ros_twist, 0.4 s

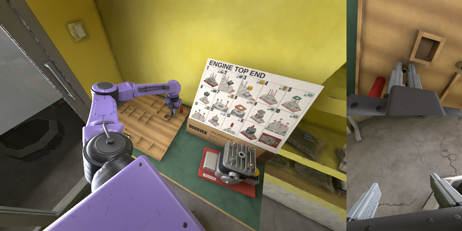R -101 -287 486, -82 0 -57, 0 100 0, 94. L 484 473 845, 0 -1 -100, -42 91 -1, 12. Base. Head 48 50. Camera 102 57 1489, 43 47 -77, 74 -68 0

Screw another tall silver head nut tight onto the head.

right_twist: {linear: {x: 0.000, y: 0.000, z: 0.000}, angular: {x: 0.00, y: 0.00, z: 0.00}}
right_gripper: {position: 0.094}
left_twist: {linear: {x: -0.027, y: -0.029, z: 0.157}, angular: {x: 0.00, y: 0.00, z: 0.23}}
left_gripper: {position: 0.000}
cmd_vel: {linear: {x: 0.000, y: 0.000}, angular: {z: 0.000}}
head: {pan: 0.00, tilt: 0.00}
